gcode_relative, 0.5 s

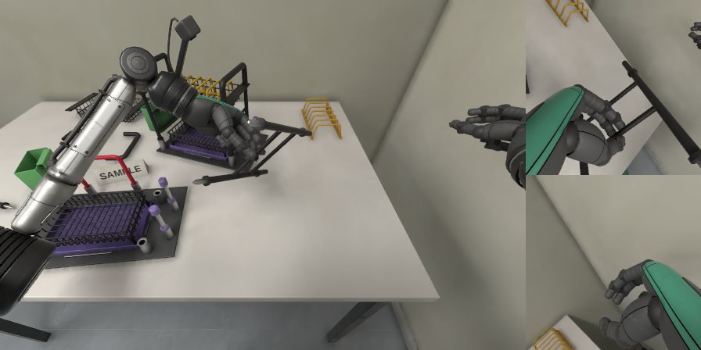R 539 -389 264, 89 28 -36, 36 -91 19, 25, tips 15 27 124, 23 67 125, 6 67 125, -10 40 66, -22 39 59. L 481 17 233, -67 -59 -46, -75 51 43, 3, tips 16 -37 123, 24 -55 126, 6 -55 125, -10 -40 59, -21 -38 54. Base. Head 0 34. Camera 167 0 487, 71 0 -71, 0 -100 0

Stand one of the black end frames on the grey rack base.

T2 G91 G1 X7.3 Y54.4 Z34.6 A1.6 B13.4 C13.8 S0.0
